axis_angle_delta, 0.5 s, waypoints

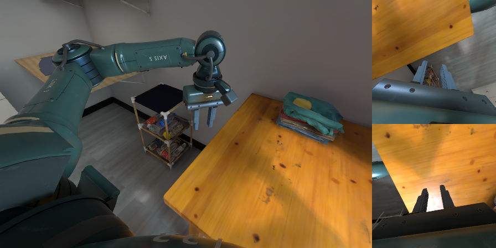R 423 -212 914, 0 1 -100, 100 -1 0, 30. L 419 211 919, 0 0 -100, -77 64 0, 34. Base. Head 35 40. Camera 99 49 1217, 63 44 -64, 57 -82 0

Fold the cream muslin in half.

right position: 0.0 0.0 0.0
left position: 0.0 0.0 0.0
base: 2.1 -8.2 0.0
head: -0.1 0.0
